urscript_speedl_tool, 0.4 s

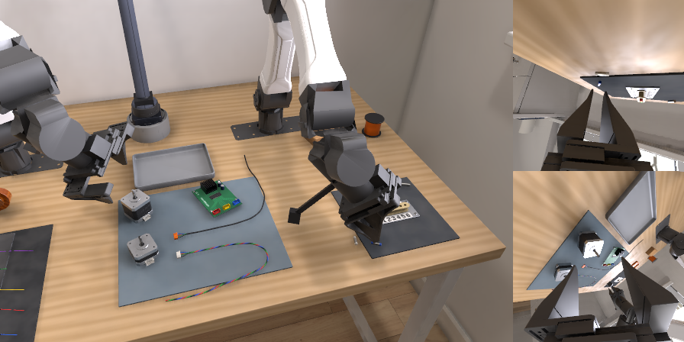R -256 465 537, 53 81 27, 19 -42 89, 75. L 209 533 472, 69 68 -22, 32 -1 95, 18. Camera 1362, 0 64 77, 100 0 0

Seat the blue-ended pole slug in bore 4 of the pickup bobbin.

speedl(in_tool([0.000, 0.000, 0.000, 0.00, 0.00, 0.00]), a=5) # right
rq_move(0) # right
speedl(in_tool([0.018, -0.001, 0.014, -0.01, 0.00, -0.03]), a=5) # left
rq_move(192) # left
